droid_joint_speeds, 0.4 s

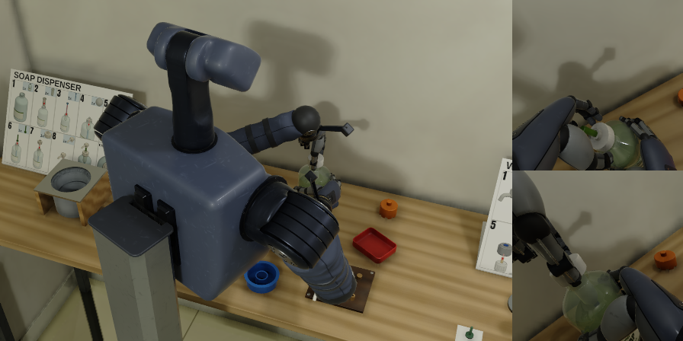R joints 27 -2 -54 56 -48 -15 148, 604 142 944, 31 85 -42, 94 -34 0, 88, tips 15 -3 124, 21 103 125, 4 96 126, -13 98 122, -27 94 107. L joints 37 14 -41 91 1 -94 64, 603 135 1040, 0 -1 -100, -88 -48 0, 52, tips 15 -13 125, 24 -80 125, 6 -80 125, -10 -40 66, -21 -39 59. Torso joints 896. Base. Camera -577 -716 2201, 57 52 -64, 67 -74 -1

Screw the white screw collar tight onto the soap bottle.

[0.00, 0.00, 0.00, 0.00, 0.00, 0.00, 0.00, 0.25, 0.000, 0.000, 0.000, 0.000, 0.000, 0.000, 0.000, 0.000, 0.000, 0.000, 0.000, 0.000, 0.000, 0.000, 0.000, 0.01, -0.05, 0.01, -0.03, -0.06, -0.07, 0.09, 0.46, 0.000, 0.000, 0.000, 0.000, 0.000, 0.000, 0.000, 0.000, 0.000, 0.000, 0.000, 0.000, 0.000, 0.000, 0.000, 0.000, 0.000, 0.000, 0.000]
